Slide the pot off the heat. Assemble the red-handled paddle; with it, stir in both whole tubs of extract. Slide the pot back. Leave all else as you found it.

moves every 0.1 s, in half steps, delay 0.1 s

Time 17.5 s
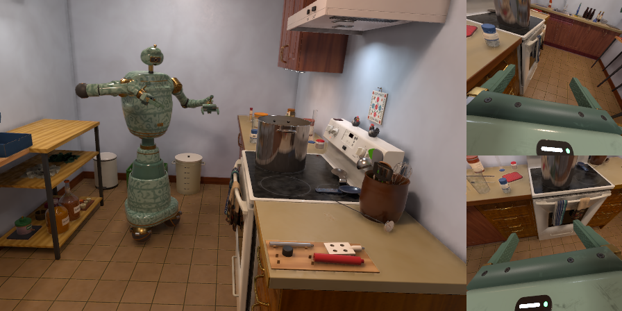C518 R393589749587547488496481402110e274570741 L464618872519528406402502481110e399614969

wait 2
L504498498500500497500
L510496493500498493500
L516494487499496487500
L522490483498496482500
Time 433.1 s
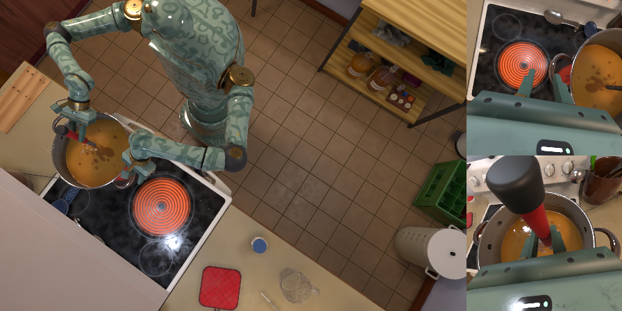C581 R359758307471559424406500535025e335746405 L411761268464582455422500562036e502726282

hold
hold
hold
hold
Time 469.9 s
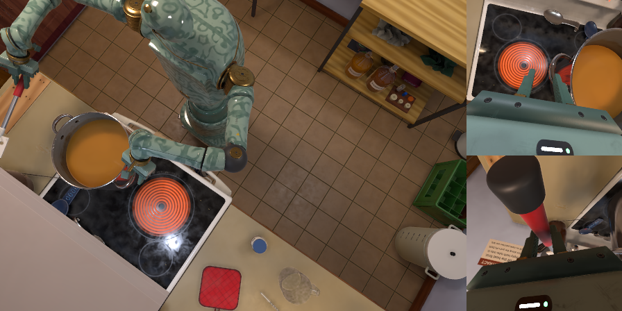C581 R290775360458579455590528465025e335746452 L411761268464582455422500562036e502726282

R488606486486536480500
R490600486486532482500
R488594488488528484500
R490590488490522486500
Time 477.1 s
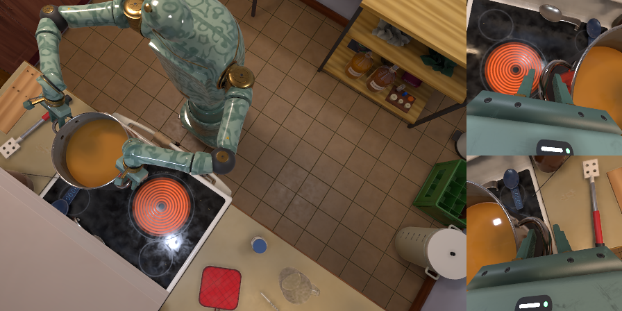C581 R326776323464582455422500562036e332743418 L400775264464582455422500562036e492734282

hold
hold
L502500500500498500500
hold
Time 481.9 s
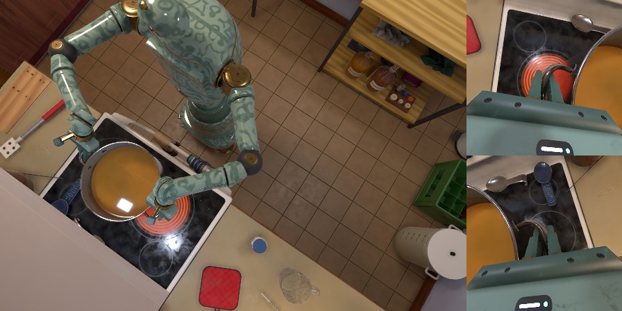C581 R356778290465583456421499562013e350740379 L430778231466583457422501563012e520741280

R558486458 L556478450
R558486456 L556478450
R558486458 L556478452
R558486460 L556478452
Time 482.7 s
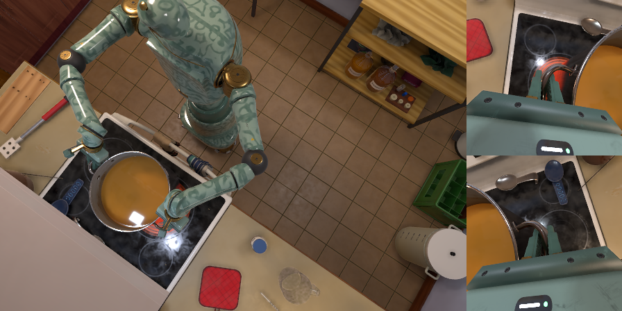C581 R365778281465583456421499562014e359740369 L439778222466584457422501563012e524742281

R558484460 L556476452
R558484462 L556474452
R558484460 L556474452
R556484460 L556474454
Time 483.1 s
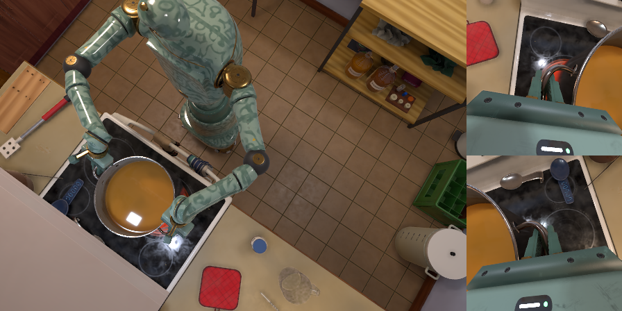C581 R370778276465583456421499562015e364740365 L444779217466584457422501563012e525743281

R556484462 L556474456
R556484466 L554474456
R554484468 L552474458
R552482466 L552474458
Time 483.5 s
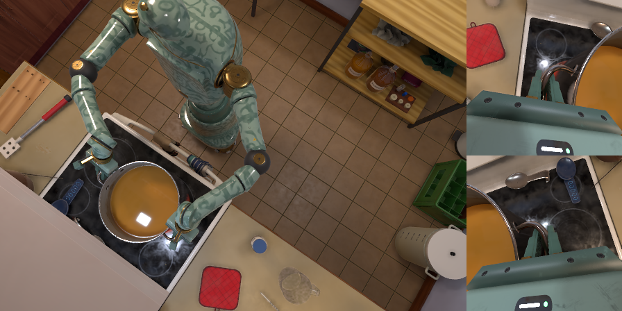C581 R374778271465583456421499562015e370740361 L448779212466584457422500563012e525743281

R550484470 L550474462
R544482476496502500521 L544474470496500506524
hold
L524482486
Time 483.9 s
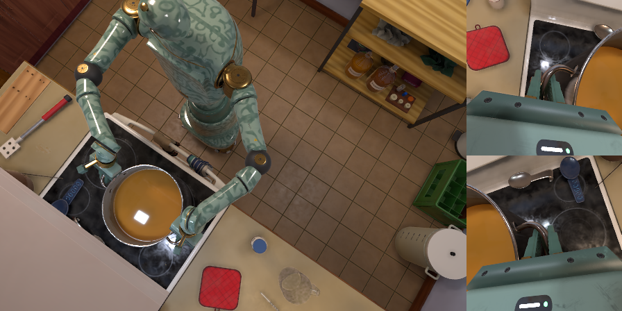C581 R379777267465582455421500561035e374740359 L454777208465583456422501562038e527743281

hold
L516488488
hold
hold
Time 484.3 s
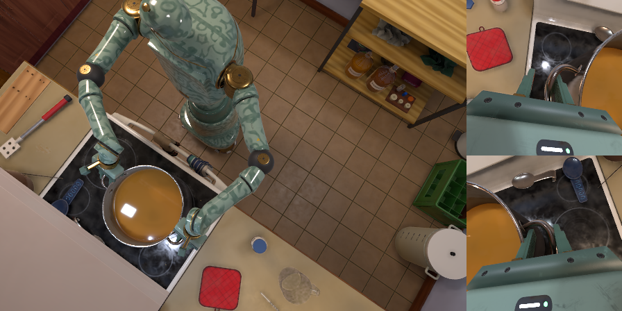C581 R379777267465582455422500562036e374740359 L454777208465583456422500563038e527743281

hold
hold
R522484498 L518480494
R526474504e502480502 L522470500
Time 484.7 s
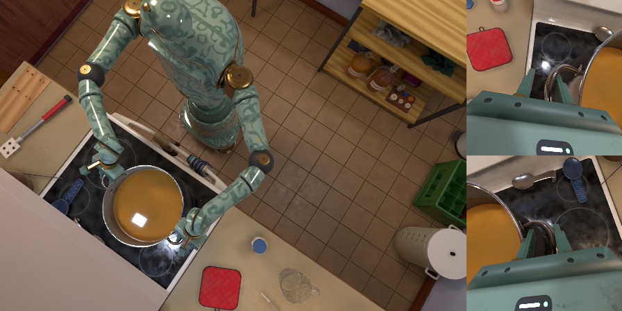C581 R379777267465582455422500562036e374740359 L454777208465583456422500563038e527743282

R534456514e500466506 L530452508
R544440526 L536438518
R550434534 L544426528
R552434540 L550428540
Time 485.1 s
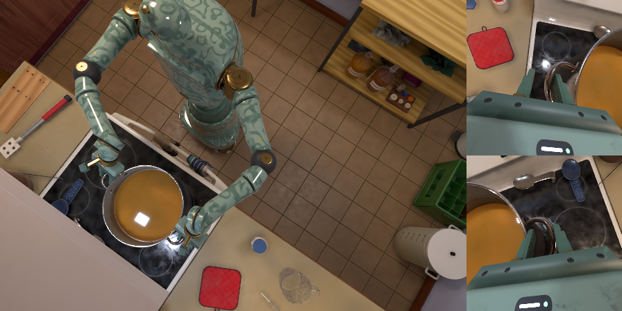C581 R383770271464582455422500562037e373733361 L457769211465583456422500563036e533739284

R548446548 L546448550
R538466552 L536466552
R536478560 L538476560
R548482570 L548482570
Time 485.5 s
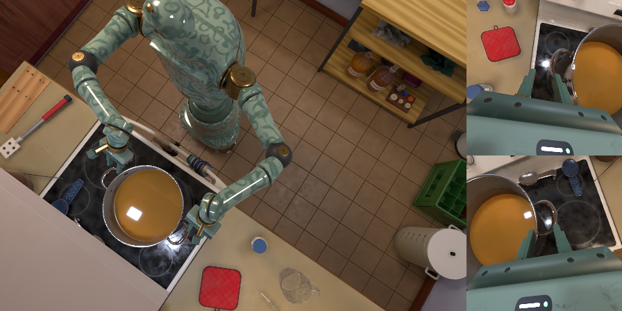C581 R394760281465582455421500562036e370725365 L468759222464582455422500562036e545738289

R556484574 L556486576
R554488572 L554488574
R548490568 L548490568
R544490562 L542490562
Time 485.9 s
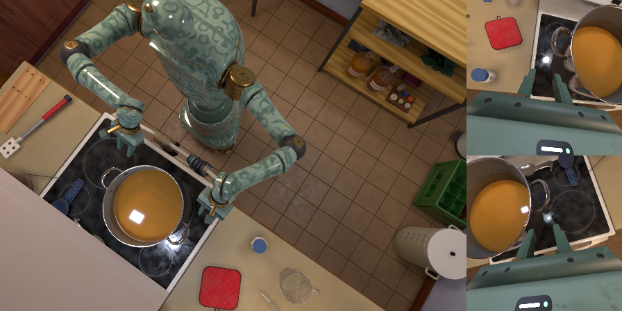C581 R405757297465582454421500562036e369716370 L479756238464581454422500562036e558742298

R532492546 L532492546
R520494530 L520496530
R508498514 L508498514
hold
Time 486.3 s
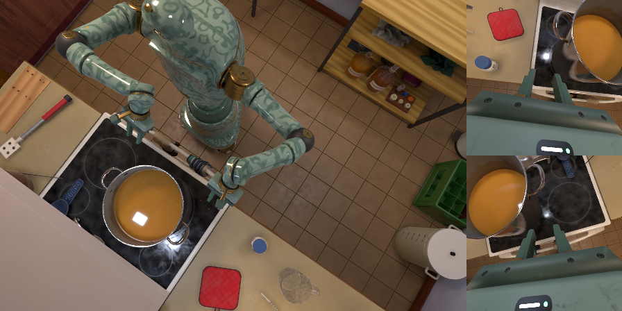C581 R411756306464582455422500562036e371711372 L485755246464582455422500562036e563744302

hold
hold
hold
hold
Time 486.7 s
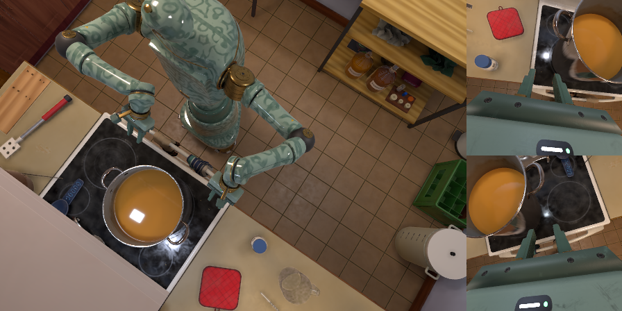C581 R411756306465582455422500562036e371711372 L485755246464582455422500562036e562744302

L498498502
L498496502
hold
hold
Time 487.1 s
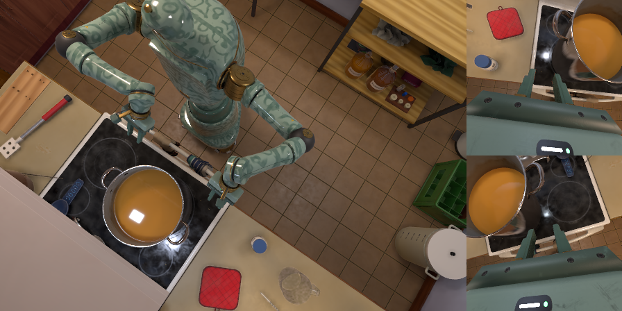C581 R411756306465582455422500562036e371711372 L485755246464582455422500562036e562743301

hold
hold
hold
hold
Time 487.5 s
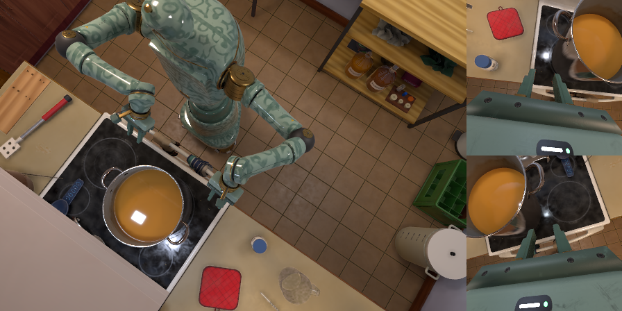C581 R411756306465582455422500562036e371711372 L485755246464582455422500562036e562743301

hold
hold
hold
hold
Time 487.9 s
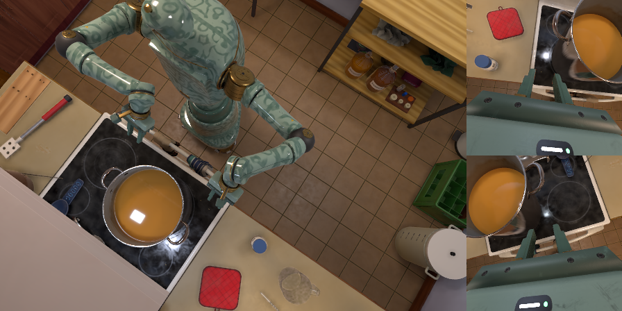C581 R411756306465582455422500562036e371711372 L485755247464582455422500562036e562743301

hold
hold
hold
hold
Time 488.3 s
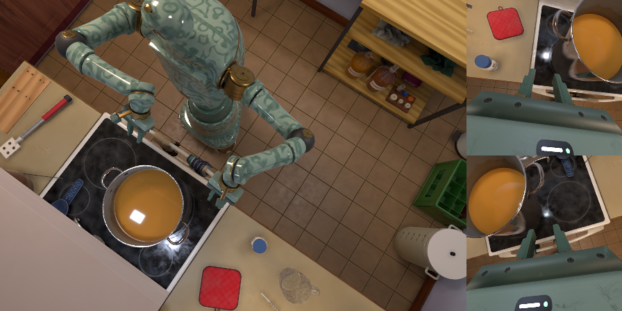C581 R411756306465582455422500562036e371711372 L485755247464582455422500562036e562743301

hold
hold
hold
hold
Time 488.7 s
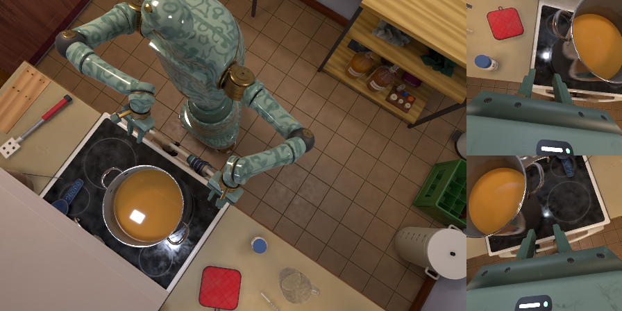C581 R411756306465582455422500562036e371711372 L485755247464582455422500562036e562743301

done
